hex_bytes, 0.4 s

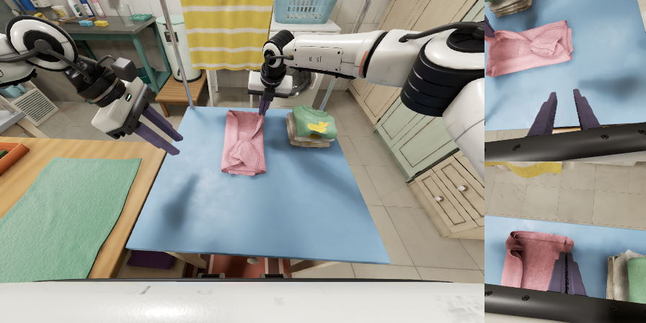R 79 379 546, -4 92 38, 99 7 -8, 2. L -182 317 307, 38 92 12, -2 14 -99, 35. Base. Head 0 52. Camera 1228, 0 79 61, 100 0 0

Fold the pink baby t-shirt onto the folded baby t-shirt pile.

8526EA8587DD87379BFFF800800800800800800BA4800800800800800
